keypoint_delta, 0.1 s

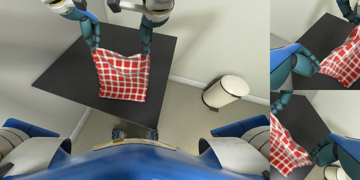R 36 248 293, -1 97 -23, 7 23 97, 0, tips 16 41 123, 21 55 125, 4 56 124. L -151 248 325, -6 97 -21, -26 -22 -94, 0, tips 16 -42 123, 21 -56 125, 4 -55 124. Base. Head 0 60. Camera 1211, 0 87 50, 100 0 0

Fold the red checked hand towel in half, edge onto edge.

R508541546499500496499502505t501508497i500494498m500498499 L507542546501499500501499500t500492497i499506498m500501499 B500500500
